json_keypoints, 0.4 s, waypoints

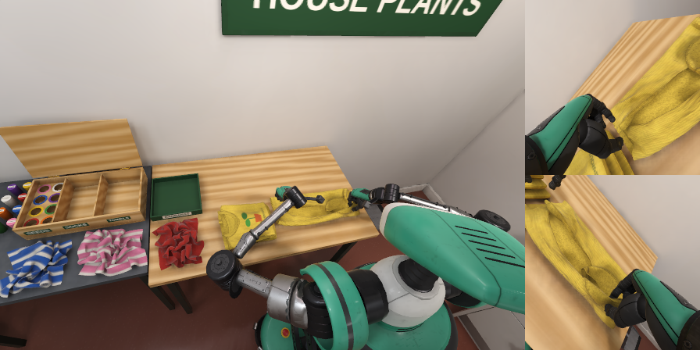R 424 -191 75, -10 -3 -99, 96 25 -11, 0, tips 16 39 123, 16 55 124, 7 45 63, -10 43 56, -22 41 51. L 488 119 93, -3 6 -100, -97 25 4, 18, tips 15 -24 125, 15 -70 125, 7 -43 75, -10 -41 66, -21 -39 60. Base. Camera -17 449 971, 60 -24 -76, -25 -96 10
{"right": {"points": [436.0, -187.4, 194.3, 414.1, -193.3, 76.0, 433.3, -188.3, 73.9], "thumb": [15.9, 38.7, 122.6], "index": [16.4, 54.8, 123.8], "middle": [6.7, 44.7, 62.9], "ring": [-10.1, 43.4, 55.7], "little": [-21.8, 41.5, 50.8]}, "left": {"points": [491.5, 111.5, 212.5, 469.6, 123.7, 93.6, 506.4, 114.4, 92.0], "thumb": [14.7, -23.5, 124.6], "index": [15.4, -69.8, 125.4], "middle": [6.5, -43.2, 74.6], "ring": [-10.0, -40.5, 65.9], "little": [-21.5, -39.4, 59.7]}, "base": [0.0, 0.0, 0.000]}

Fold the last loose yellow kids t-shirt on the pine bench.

{"right": {"points": [476.2, -181.0, 178.9, 438.9, -191.0, 64.8, 457.7, -186.2, 60.0], "thumb": [16.9, 47.8, 119.5], "index": [17.5, 46.8, 120.6], "middle": [6.7, 44.7, 62.8], "ring": [-10.2, 43.7, 55.5], "little": [-21.4, 41.5, 50.8]}, "left": {"points": [492.4, 112.3, 212.2, 470.4, 124.5, 93.3, 507.2, 115.1, 91.6], "thumb": [14.8, -23.3, 124.6], "index": [15.3, -69.9, 125.3], "middle": [6.5, -43.1, 74.6], "ring": [-10.1, -40.6, 66.1], "little": [-21.2, -39.5, 59.7]}, "base": [0.0, -0.1, 0.000]}
